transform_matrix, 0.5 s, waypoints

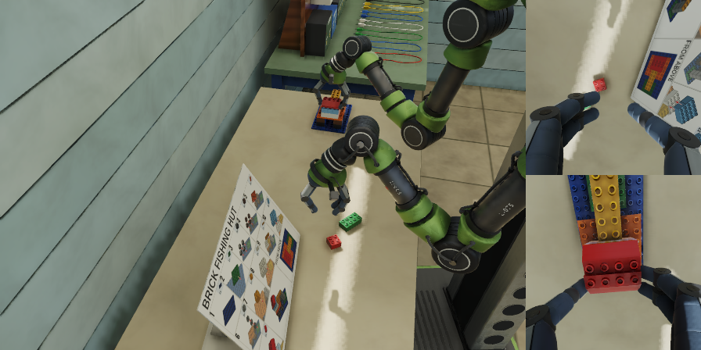R 371 -539 850, 0 -1 -100, -96 29 -1, 58, tips 0 -38 145, 12 37 146, -12 37 147. L 455 50 919, -1 0 -100, 100 1 -1, 35, tips 0 27 145, 12 -25 147, -12 -25 147. Base. Camera 575 803 1724, 3 -74 -67, -100 -1 -4
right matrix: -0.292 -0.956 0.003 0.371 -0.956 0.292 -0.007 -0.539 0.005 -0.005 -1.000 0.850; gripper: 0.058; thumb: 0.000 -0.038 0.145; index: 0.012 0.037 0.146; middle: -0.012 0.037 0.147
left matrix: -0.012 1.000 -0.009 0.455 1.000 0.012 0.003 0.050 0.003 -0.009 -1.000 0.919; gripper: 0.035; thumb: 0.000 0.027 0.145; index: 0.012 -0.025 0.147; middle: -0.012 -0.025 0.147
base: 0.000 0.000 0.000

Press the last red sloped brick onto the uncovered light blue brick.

right matrix: -0.292 -0.956 0.004 0.371 -0.956 0.292 -0.007 -0.537 0.006 -0.006 -1.000 0.848; gripper: 0.043; thumb: 0.000 -0.022 0.143; index: 0.012 0.024 0.145; middle: -0.012 0.024 0.145
left matrix: -0.012 1.000 -0.009 0.456 1.000 0.012 0.004 0.050 0.004 -0.009 -1.000 0.919; index: 0.012 -0.026 0.147
